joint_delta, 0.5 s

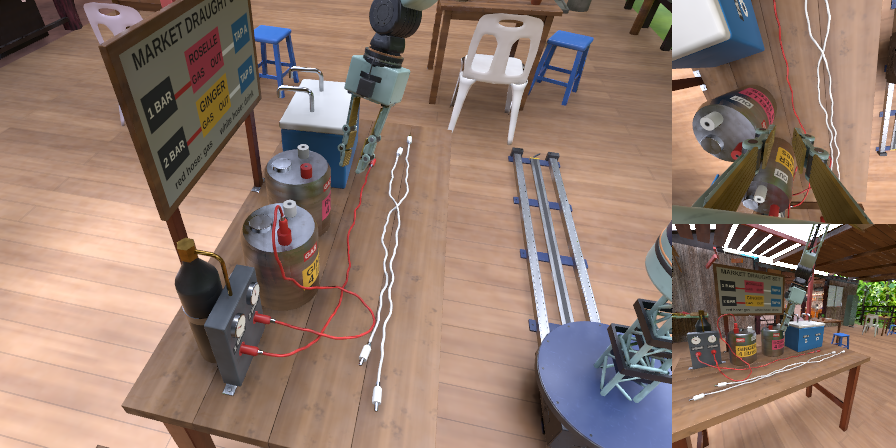R joints 7 50 94 33 31 75, 923 -8 239, 18 26 -95, -94 34 -8, 34. Torso joints 269. Camera 774 881 851, 16 -72 -68, -98 -22 1

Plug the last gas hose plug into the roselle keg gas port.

R509521501140462757500
